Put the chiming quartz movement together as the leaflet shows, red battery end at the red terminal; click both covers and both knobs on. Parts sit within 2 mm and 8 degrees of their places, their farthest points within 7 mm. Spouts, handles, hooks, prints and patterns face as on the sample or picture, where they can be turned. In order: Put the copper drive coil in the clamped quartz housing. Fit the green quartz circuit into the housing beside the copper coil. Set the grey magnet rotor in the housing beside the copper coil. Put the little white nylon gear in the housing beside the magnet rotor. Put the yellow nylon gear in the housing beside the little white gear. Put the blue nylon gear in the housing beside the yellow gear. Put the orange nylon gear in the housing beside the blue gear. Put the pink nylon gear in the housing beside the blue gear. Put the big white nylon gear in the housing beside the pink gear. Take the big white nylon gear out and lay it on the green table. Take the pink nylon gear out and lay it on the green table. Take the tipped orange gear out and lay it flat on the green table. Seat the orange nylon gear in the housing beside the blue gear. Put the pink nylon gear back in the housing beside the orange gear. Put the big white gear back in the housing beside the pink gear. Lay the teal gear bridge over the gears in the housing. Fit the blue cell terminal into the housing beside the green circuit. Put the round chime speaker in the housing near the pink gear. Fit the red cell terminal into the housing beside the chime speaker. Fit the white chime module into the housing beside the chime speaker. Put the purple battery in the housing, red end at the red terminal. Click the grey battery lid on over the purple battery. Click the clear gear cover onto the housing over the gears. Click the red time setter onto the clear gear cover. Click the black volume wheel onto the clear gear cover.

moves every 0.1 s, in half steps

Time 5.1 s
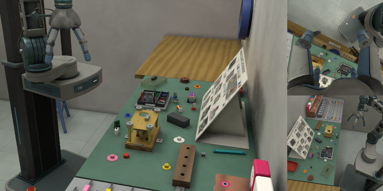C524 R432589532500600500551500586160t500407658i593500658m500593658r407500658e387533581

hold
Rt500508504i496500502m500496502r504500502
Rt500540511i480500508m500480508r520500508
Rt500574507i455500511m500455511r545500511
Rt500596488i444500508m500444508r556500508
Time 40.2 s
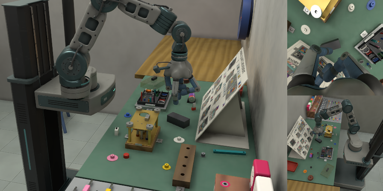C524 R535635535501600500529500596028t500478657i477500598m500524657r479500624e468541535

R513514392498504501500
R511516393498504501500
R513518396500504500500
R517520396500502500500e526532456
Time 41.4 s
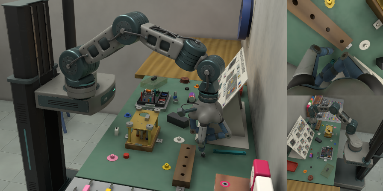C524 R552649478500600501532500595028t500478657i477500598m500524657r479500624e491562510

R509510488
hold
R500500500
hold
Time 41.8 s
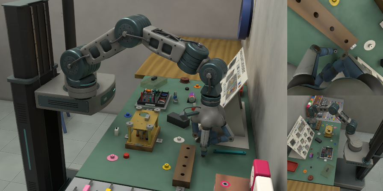C524 R553651477500600500532500595028t500478657i477500598m500524657r479500624e492563509

hold
hold
R496508500
R493516499
R495520498
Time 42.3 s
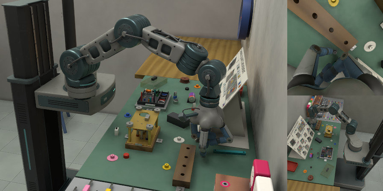C524 R552652476500600500532500595028t500478657i477500598m500524657r479500624e492564509

R498520501
R500514500
R500506500
hold
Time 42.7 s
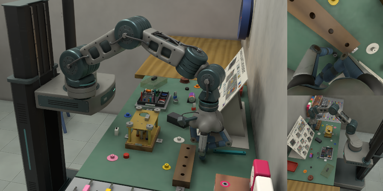C524 R552655476500600500532500595028t500478657i477500598m500524657r479500624e492565509

hold
hold
Rt500509500m500493501
hold
Rm500492500
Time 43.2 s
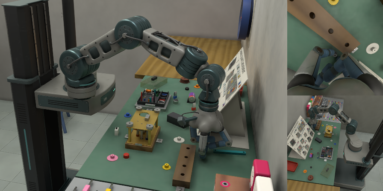C524 R552655476500600500532500595015t500485657i477500598m500519658r479500624e492565509

Rt500502500m500494499
hold
hold
Rm500498500
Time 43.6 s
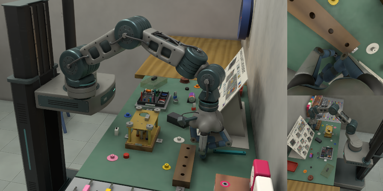C524 R552655476500600500532500595010t500486657i477500598m500515658r479500624e492565509

Rt500501500m500497499
Rm500496499
Rt500502500
Rm500496498
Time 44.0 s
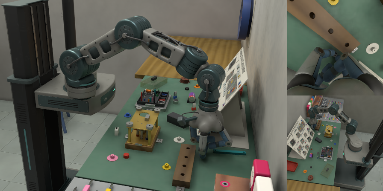C524 R552655476500600500532500595008t500486658i477500598m500514658r479500624e492565509

Rt500503499
hold
R500498500t500503498m500497498
R500494500
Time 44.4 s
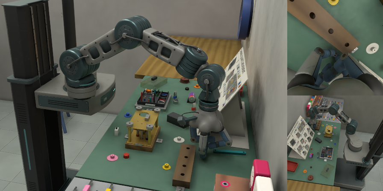C524 R552655476500600500532500595008t500487658i477500598m500514657r479500624e492564509

R500492500
R500492500
hold
hold
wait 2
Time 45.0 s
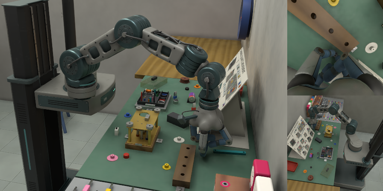C524 R552654476500600500532500595008t500487657i477500598m500514657r479500624e492564509

R497490511501504502500
R493478525501508502500
R488464548500514500500
R483456567498520501500e472460536
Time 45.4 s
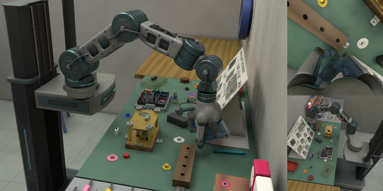C524 R550649483500600500539500592008t500487657i477500598m500514657r479500624e490560512

R479450581499526503500e465458543
R477448589501532502500
R475450590502536503500
R475452590502538503500
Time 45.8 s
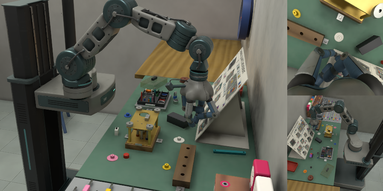C524 R545638501499600500560501580008t500487657i477500598m500514657r479500624e482550521

R474458593500540504500
R469464596500542504500
R464474596502544503500
R463482594502546503500
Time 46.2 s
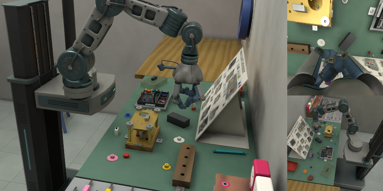C524 R538631521497600500581503558008t500487657i477500598m500514657r479500624e474543530

R461488593503546505500
R459492594503546505500
R459496594504546503500
R459496594504546503500
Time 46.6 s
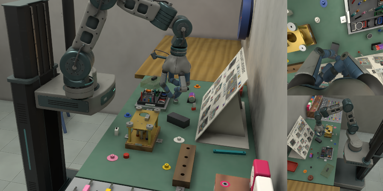C524 R530630541496600503596504528008t500487657i477500598m500514657r479500624e467538535

R457498595504546503500
R456504594502546503500
R456512594504544503500
R458518593504542503500
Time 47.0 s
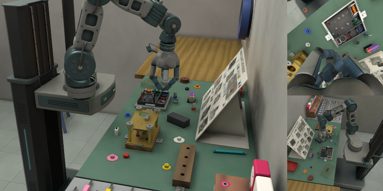C524 R521631560496600505600505496008t500487657i477500598m500514657r479500624e461536539

R457526591504540503500e487504519
R456534589504538503500
R453538588505536502500
R459540585505532502500
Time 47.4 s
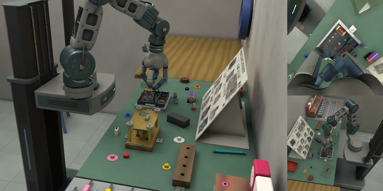C524 R512638579496600509595506470008t500487657i477500598m500514657r479500624e460536544

R464538575503526501500
R468534562503520501500
R480530541503514501500
R489524522503508501500
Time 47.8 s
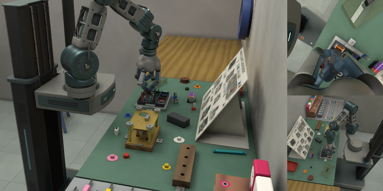C524 R506645590497599510590507457008t500487657i477500598m500514657r479500624e462537549

R495516507500504500500
R499506503500502500500
R500502500
hold
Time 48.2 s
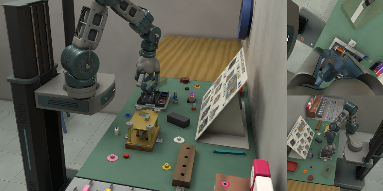C524 R506647591497599510590507456008t500487657i477500598m500514657r479500624e463537550

hold
hold
R500502500499500503500
R500504500500500504500
R500506500
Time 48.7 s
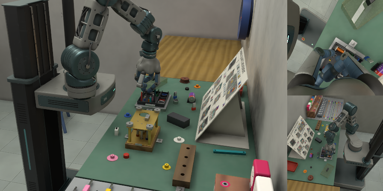C524 R506647591495599510589509456008t500487657i477500598m500514657r479500624e464538550

hold
R499504498
hold
hold
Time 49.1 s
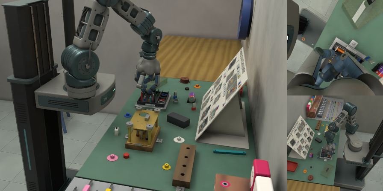C524 R505648591495599510589509456008t500487657i477500598m500514657r479500624e464538550

hold
Rt500492500m500507500
Rt500489500
Rt500488499m500507500
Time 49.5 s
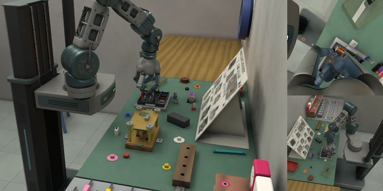C524 R505648591495599510589509456021t500479657i477500598m500519657r479500624e464538550

Rt500499500m500502500
Rt500504501m500499500
Rt500506501m500498500
Rm500498500
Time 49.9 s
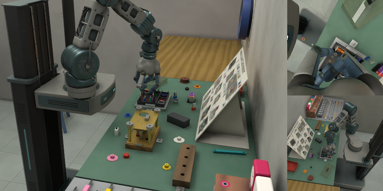C524 R505648591495599510589509456019t500481658i477500598m500519657r479500624e464538550

hold
hold
R501486497
R500474491498500501500
R497464470
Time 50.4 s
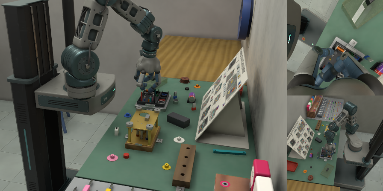C524 R505645590495599510589509456017t500482658i477500598m500518657r479500624e463537549

R494458448497502499500
R487458425496504497500
R484466410494504497500
R477482403494506497500
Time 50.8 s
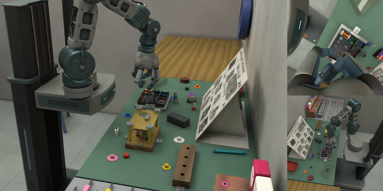C524 R503637576497600508589506454017t500482658i477500598m500518657r479500624e452534541

R472500401492506498500
R474516400492506498500
R478528400492506498500
R484536403494506497500
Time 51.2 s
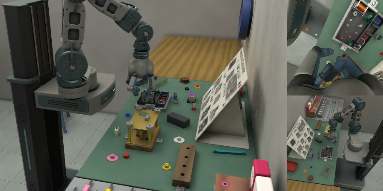C524 R498640555499600503587502450017t500482658i477500598m500518657r479500624e442533537

R487540408495504498500
R492538420
R492534433497500499500
R496528452
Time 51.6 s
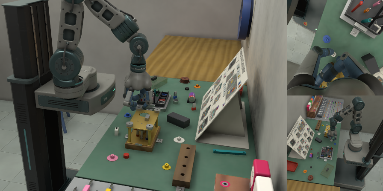C524 R496648537500600501586501449017t500482658i477500598m500518657r479500624e443534535

R497522470
R499512487
hold
R500500500
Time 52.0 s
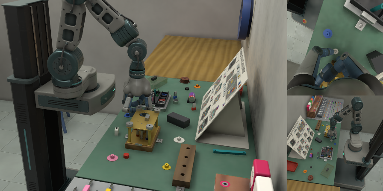C524 R496651533500600500586500449017t500482658i477500598m500518657r479500624e445534534

hold
hold
R500508500
R502518499
R502522499
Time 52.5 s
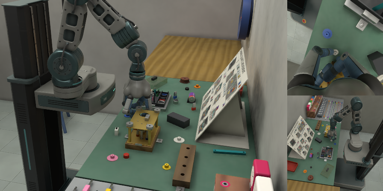C524 R496653533500600500586500449017t500482658i477500598m500518657r479500624e446535534

R502518499
R500512500
hold
hold
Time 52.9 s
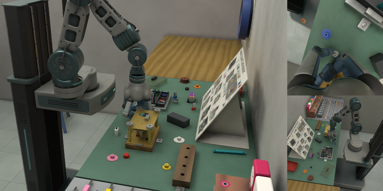C524 R496655533500600500586500449017t500482658i477500598m500518657r479500624e449535534

hold
hold
Rt500504500m500496500
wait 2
Rm500498500
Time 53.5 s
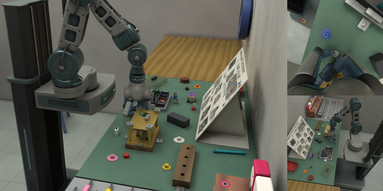C524 R496655533500600500586500449010t500485658i477500598m500515657r479500624e449535534

Rt500501500
hold
hold
Rt500501499m500498500
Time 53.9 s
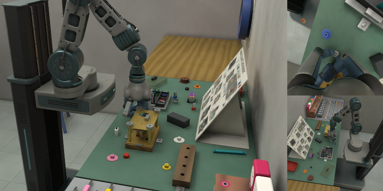C524 R496655533500600500586500449010t500486658i477500598m500514657r479500624e449535534

Rt500502499
Rm500497500
hold
Rm500497499
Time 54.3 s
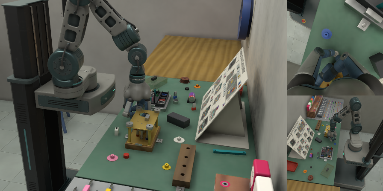C524 R496655533500600500586500449008t500486657i477500598m500514658r479500624e449535534

hold
R501494502m500497498
R500482504498502501500m500498497
R504466519499504503500
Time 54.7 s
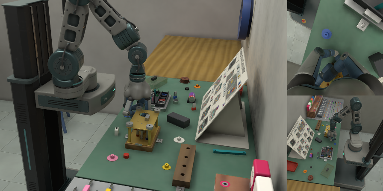C524 R496654533500600500586500448008t500486658i477500598m500513657r479500624e448535535

R508454539499508503500
R513446559499510503500
R515444576500512504500
R519448586501516506500
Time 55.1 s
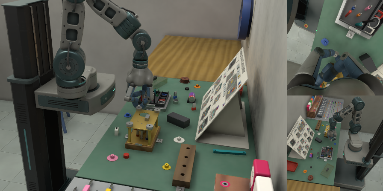C524 R498643545498600500582501442008t500486658i477500598m500513656r479500624e443533536

R520456592501518506500e518504515
R522468596499518507500
R518480598501516506500
R518498598501516506500
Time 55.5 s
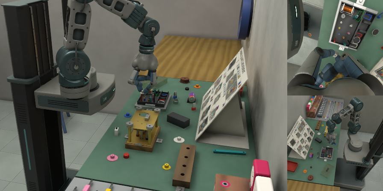C524 R502636565494600500574505433008t500486658i477500598m500513656r479500624e449534540

R515518595501514506500
R510532586502512503500
R509538573503508501500
R505536550503506501500
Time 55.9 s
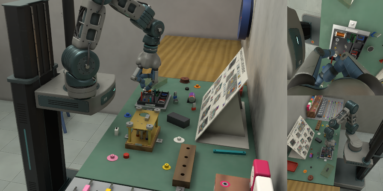C524 R504641583491600501567507426008t500486658i477500598m500513656r479500624e461536548

R503532530
R501524513
R500512504
hold
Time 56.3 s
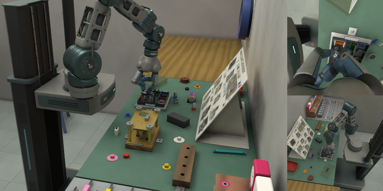C524 R505646587490600502566508426008t500486658i477500598m500513656r479500624e466538551

hold
hold
hold
R499502498502500503500
R501502497504498507500
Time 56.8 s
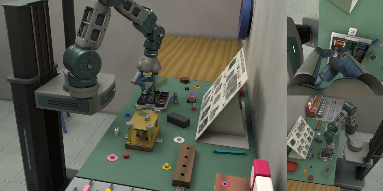C524 R505646587489599503566510426008t500486658i477500598m500513656r479500624e466538551

R503502496508498509500
R502502499508500509500
hold
hold
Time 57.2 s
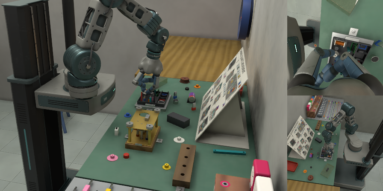C524 R505647587484598506566516426008t500486658i477500598m500513656r479500624e468539550

hold
hold
hold
R500502500503500505500
R500504500506500506500
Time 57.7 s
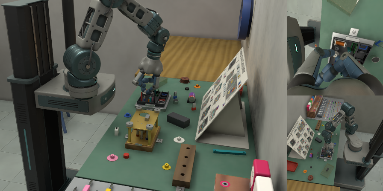C524 R505647587482598508566518427008t500486658i477500598m500513656r479500624e469539550

R502506499505500504500
R500504500
R500504500
R500506500
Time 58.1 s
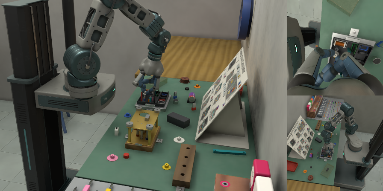C524 R505648587481598509565520427008t500486658i477500598m500513656r479500624e470540550

R500506500
R500506500
hold
hold
